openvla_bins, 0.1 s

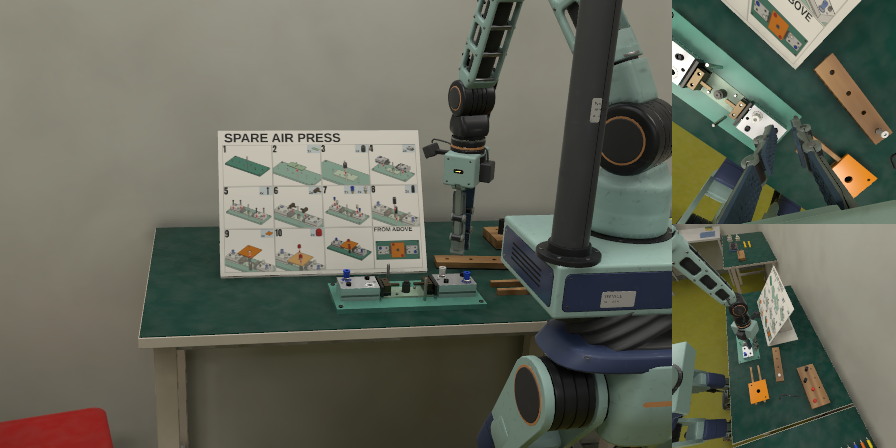R 241 33 1610, -2 94 34, 43 -30 85, 25. Base. Camera 649, 3 -94 -33

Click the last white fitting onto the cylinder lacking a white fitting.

143 124 139 128 128 128 52 128 128 128
